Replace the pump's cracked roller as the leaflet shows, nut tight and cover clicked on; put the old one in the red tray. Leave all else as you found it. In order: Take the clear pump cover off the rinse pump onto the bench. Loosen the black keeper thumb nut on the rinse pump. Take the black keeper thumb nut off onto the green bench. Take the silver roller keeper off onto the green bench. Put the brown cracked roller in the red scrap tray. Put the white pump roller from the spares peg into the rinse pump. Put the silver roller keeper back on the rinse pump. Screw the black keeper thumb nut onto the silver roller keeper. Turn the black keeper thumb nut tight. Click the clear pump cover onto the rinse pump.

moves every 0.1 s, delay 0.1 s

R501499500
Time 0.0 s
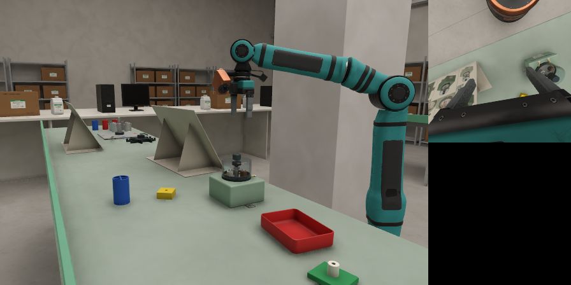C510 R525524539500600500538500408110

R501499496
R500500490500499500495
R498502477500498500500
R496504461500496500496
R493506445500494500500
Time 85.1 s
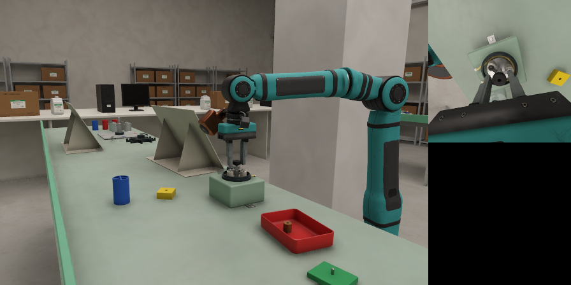C510 R518557483500600500413501450035

R501499500499422500500
R501498500499423500500
R501498501499423500500
R501499501499423500500
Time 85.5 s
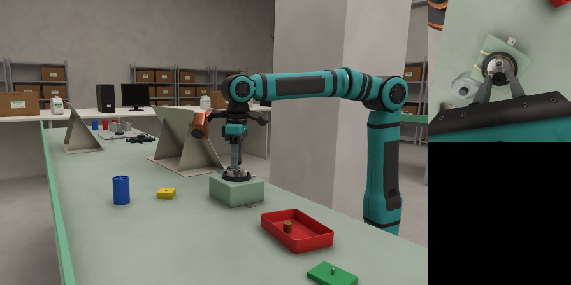C510 R518557483501600500479500402035

R501499501499422500500
R501499500500422500500
R501499500500422500500
R501499500500423500500
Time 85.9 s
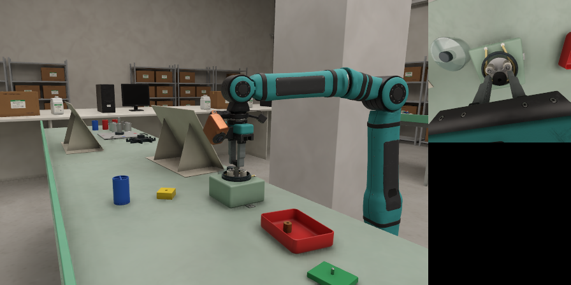C510 R517557484500600500559500419035

R501499500499423500500
R501499500499423500500
R501499500500423500500
R501499500500422500500
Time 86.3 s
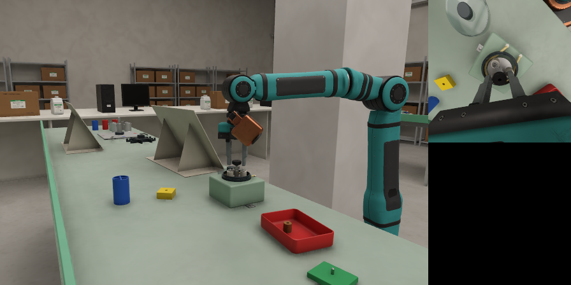C510 R518557483500600500599500489035

R501499500500422500500
R501499500500422499500
R501499501501423500500
R501499501501425500500
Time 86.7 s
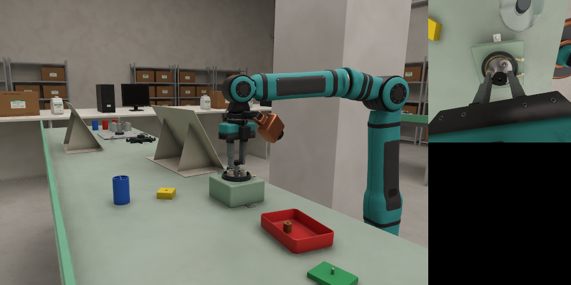C510 R518557483500600499575501567035

R501499500501433500500
R501498500500444500500
R501499500500463500500
R501499500500484500465
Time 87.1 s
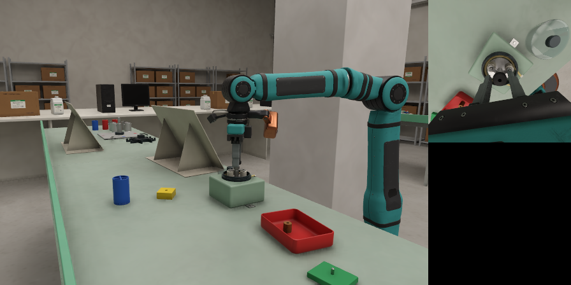C510 R517557483500600500513500599035

R501499500501516500500
R501499500501544500500
R501499500500565500500
R501499500500574500500
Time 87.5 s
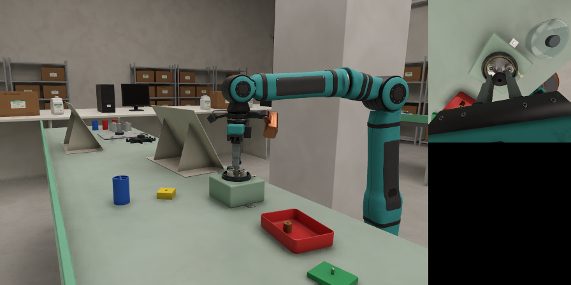C510 R518557484500600500528500596027

R501499500500577500500
R501498500500577500500
R501498500500577500500
R501498500500577500500
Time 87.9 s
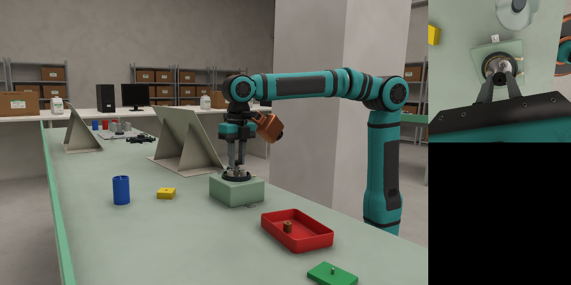C510 R518557484500600500590500545027

R501498500500578500500
R501498500500578500500
R501498500500578500500
R501498500500577500500
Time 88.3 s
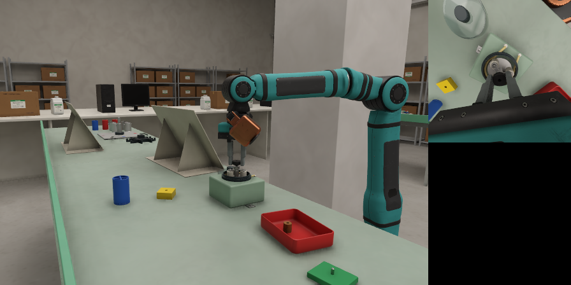C510 R518557484500600500593500463027

R501498500500577500500
R501498500500577500500
R500498500500578501500
R500498500500578501500
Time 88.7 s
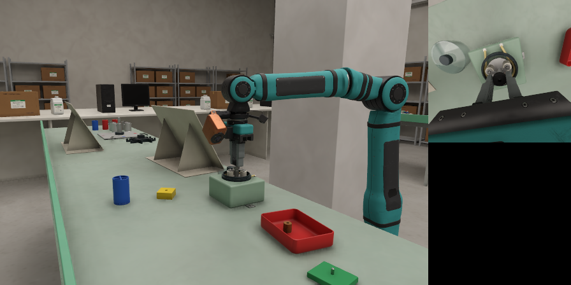C510 R518557484500600500536500407027

R500498500500578501500
R500498500500577501500
R500498500500577501500
R500498500500577500500
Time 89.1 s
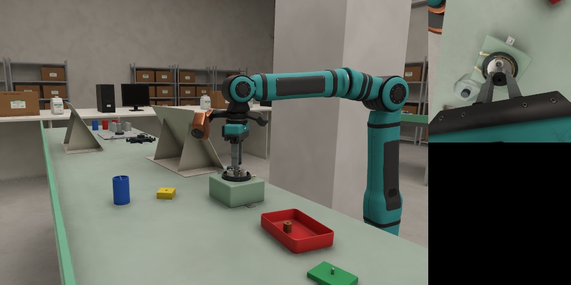C510 R518557483500600500454500411027

R500498500500578500500
R501498500500578500500
R501498500501578500500
R501498500501578500500
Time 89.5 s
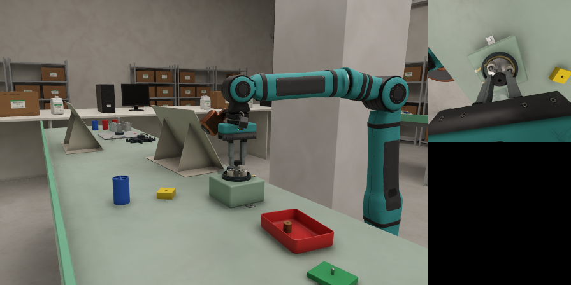C510 R518557483500600500403500474027

R501498500500577500500
R501498500500576500500
R501498501500567500500
R501498501500556500500
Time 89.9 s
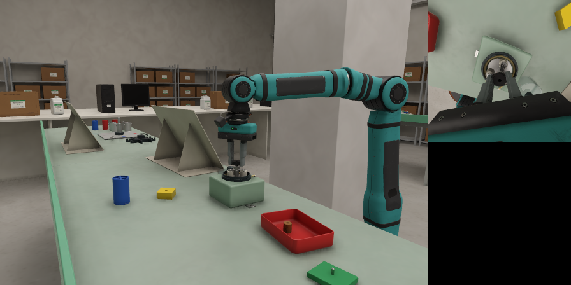C510 R518557483500600500416500554027

R501498500500537500500
hold
hold
hold
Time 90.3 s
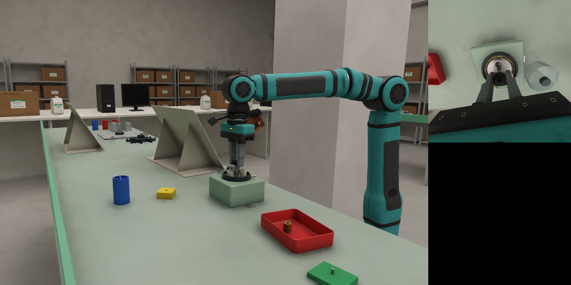C510 R518557483500600500444500583027

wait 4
R501497500
R502497500
hold
hold
R502497500500477500510
R502497500501454500508
R502497500501433500500
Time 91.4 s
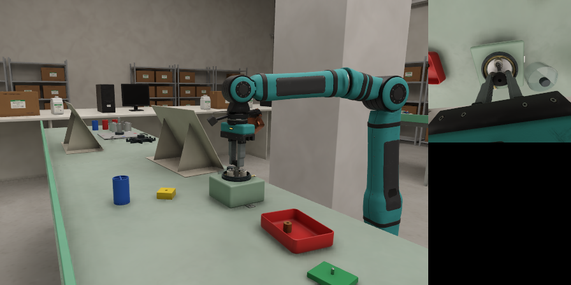C510 R518557483500600500437500578036

R501499499501425500500
R500499499500423500500
R501499500500423500500
R501499500500423500500
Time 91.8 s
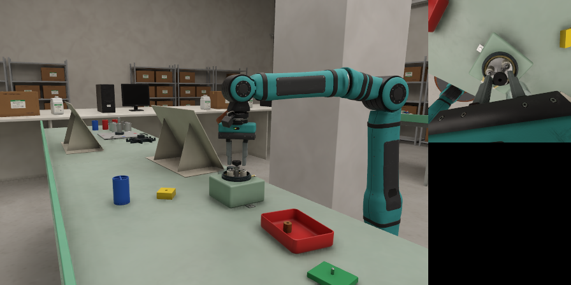C510 R518557483500600500401500510035

R501499501500423500500
R501499500500422500500
R501499500499422500500
R501499500499422500500
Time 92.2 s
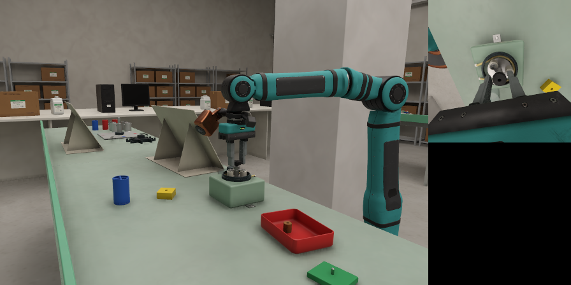C510 R518557483501600501426501433035

R501499500499423501500
R501499501499423501500
R501498500499423501500
R501498500500422500500
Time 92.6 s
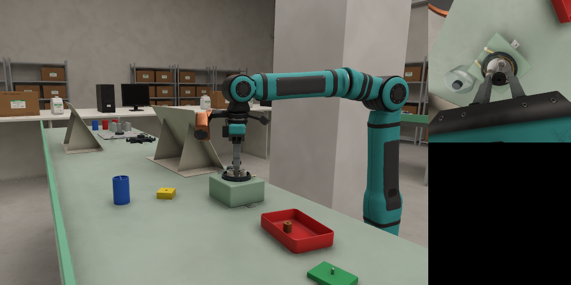C510 R518557483500600500500500400035

R501499500500422500500
R501499500500422500500
R501499501500423500500
R501499501500423500500
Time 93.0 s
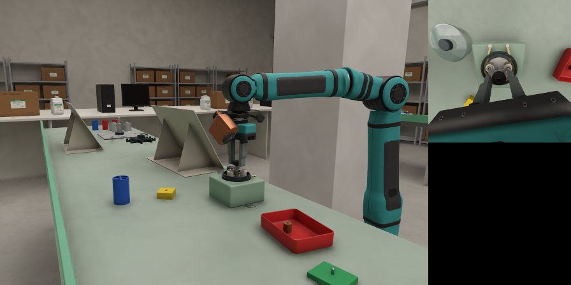C510 R518557483500600500574500433035

R501499500500423499500
R501499500500423499500
R501499500500422499500
R501499500500422500500
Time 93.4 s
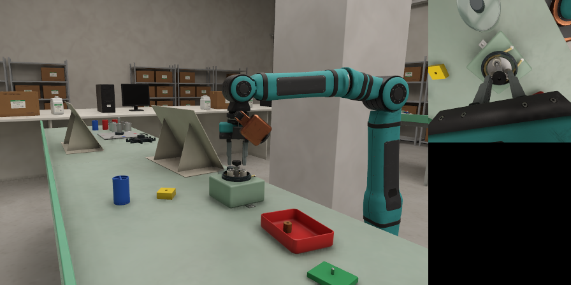C510 R518557483500600500600500510035

R501499500500422500500
R501499500500423500500
R501499500501425500500
R501499500501433500500
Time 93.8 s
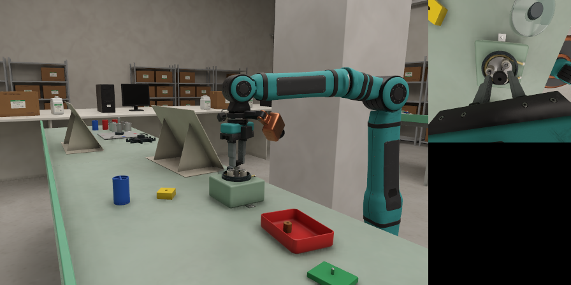C510 R518557483500600500559501580035

R501499500501444500500
R501499500500463500500
R501499500500484500465
R501498501500516500500
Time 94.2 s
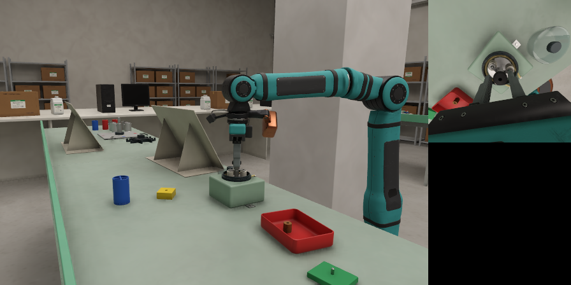C510 R518557483500600500506500600035

R501498501500544500500
R501498500500565500500
R501498499500574500500
R501498499500577500500
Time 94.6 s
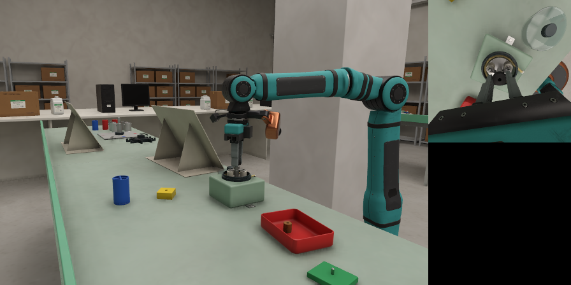C510 R518557483500600500547500589027

R501498499500577500500
R501498499500577500500
R501498500500578500500
R501498500500578500500
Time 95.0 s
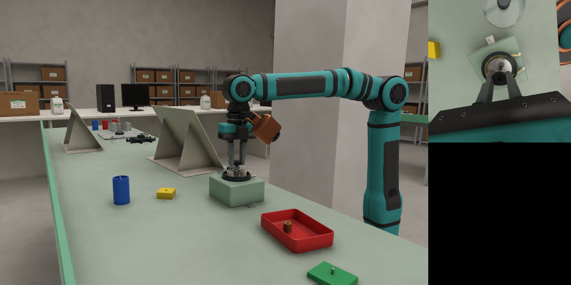C510 R518557483500600500597500525027

R501498500500578500500
R501498499500577500500
R501498499500577500500
R501498499500577500500
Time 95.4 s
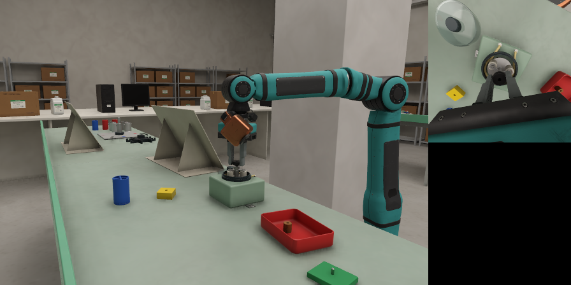C510 R518557483500600500583500445027

R502498499500578501500
R502498499500578501500
R502498499500578501500
R502498499500577501500
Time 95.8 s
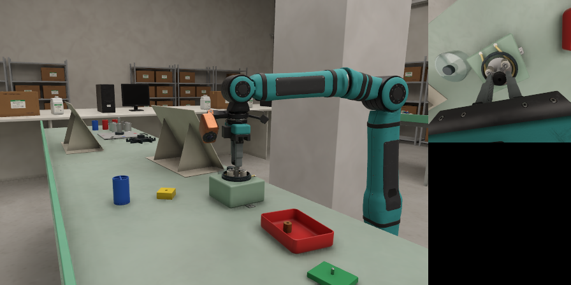C510 R518557483501600500515500401027

R502498499500577501500
R502498499500577500500
R501498499500578500500
R501498499500578500500
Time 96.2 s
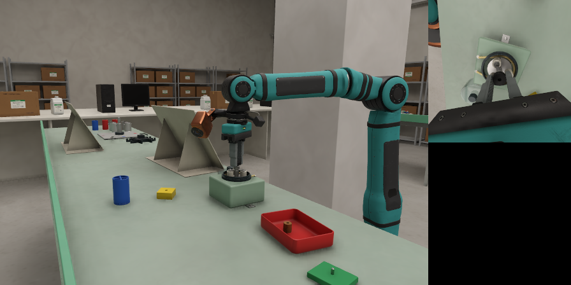C510 R518557484500600500437500422027

R501498499500578500500
R501498499500577500500
R501498499500577500500
R501498499500577500500
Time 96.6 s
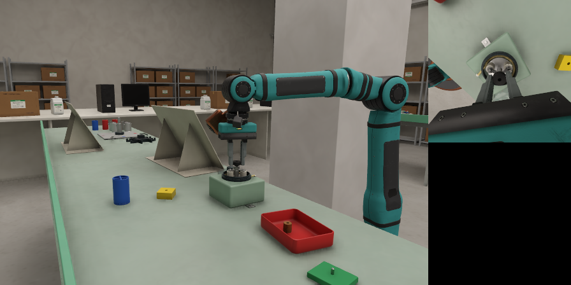C510 R518557484500600500400500495027

R501498499500576500500
R501498499500568500500
R501498499500556500500
R501498499500537500500
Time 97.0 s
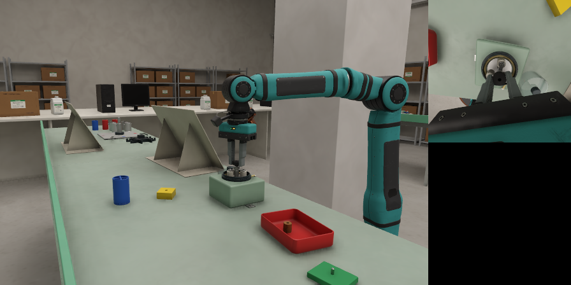C510 R518557484500600500426500567027

hold
hold
hold
hold
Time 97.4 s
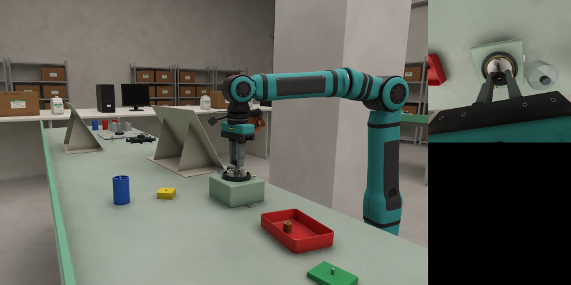C510 R518557484500600500445500583027

hold
R501497499500476500510
R501497499500453500508
R501498500500433500500
R501499500500426500500
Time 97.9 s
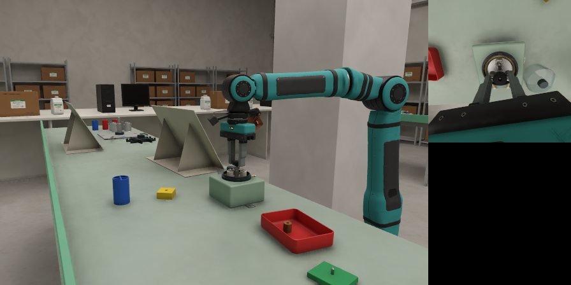C510 R518557483500600500431500572035

R501499500500423500500
R501499500500423500500
R501499500500422501500
R502499501500423501500
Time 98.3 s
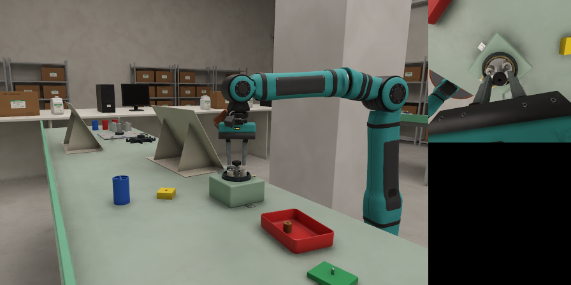C510 R518557483501600500400501500035

R502499501500422501500
R502499500500423500500
R501499500500422500500
R501499500500423500500
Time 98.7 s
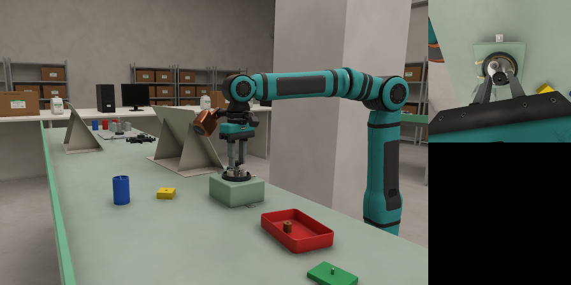C510 R518557483500600500433500426035

R501499500499422500500
R501498500499423500500
R501499500499422500500
R501499500500423500500
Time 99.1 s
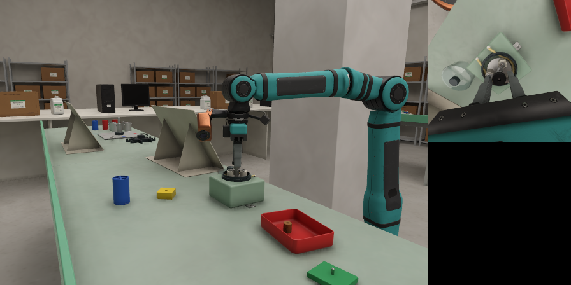C510 R518557483500600500510500401035

R501499501500423500500
R501499501500423500500
R501499501500422500500
R501499500500422499500
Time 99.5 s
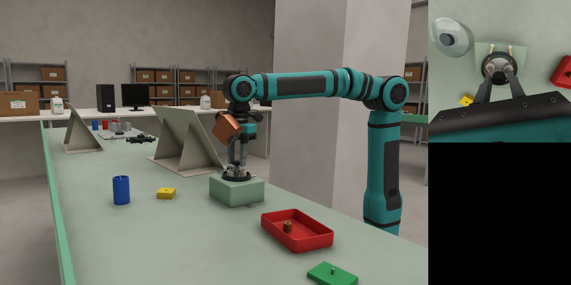C510 R518557483500600500580501441035

R501499500500422499500
R501499500500423499500
R500499500500423500500
R501498500500423500500
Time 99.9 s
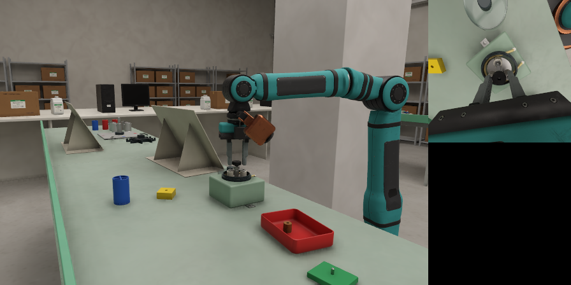C510 R518557483500600500598500520035

R501498500500422500500
R501499500500424500500
R501499500500432500500
R501499500501445500500
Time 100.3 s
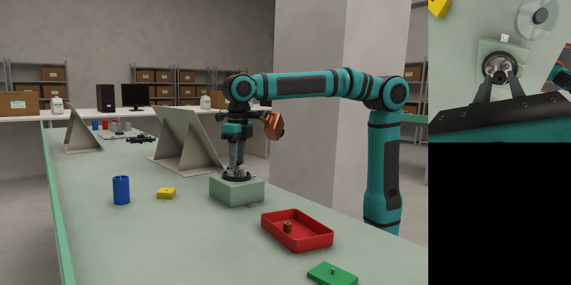C510 R518557483500600500551501586035

R501499500501464500500
R501499500501484500465
R501499500500516500500
R501499500500544500500
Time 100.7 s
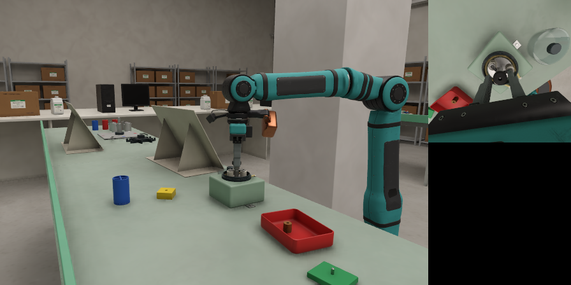C510 R518557483500600500505500600033

R501499499500565500500
R501499500500574500500
R501499500500577500500
R501499500500578500500
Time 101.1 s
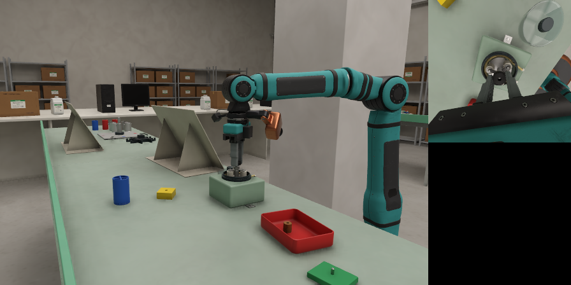C510 R518557483500600500555500583026

R501499500500578500500
R501499500500577500500
R501499500500577501500
R501499500500577501500
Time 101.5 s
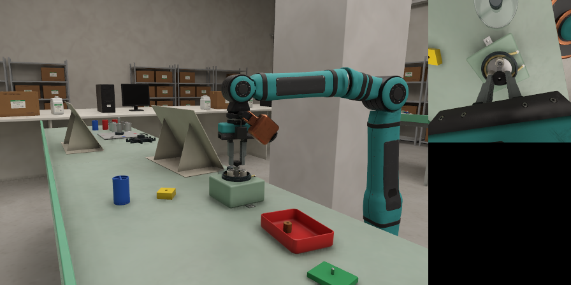C510 R518557483500600500599500515026

R501498500500578501500
R501498500500578501500
R502498500500578501500
R502498500500577501500
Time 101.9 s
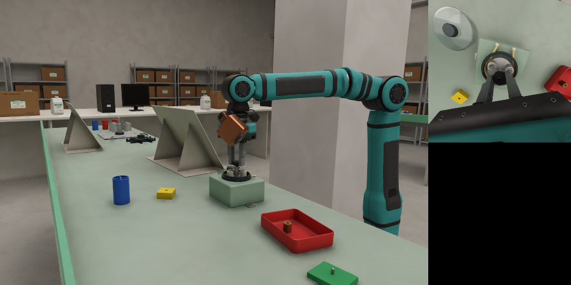C510 R518557483501600500577500437026

R502498500500577501500
R502498499500577501500
R502498499500578500500
R502498499500578500500
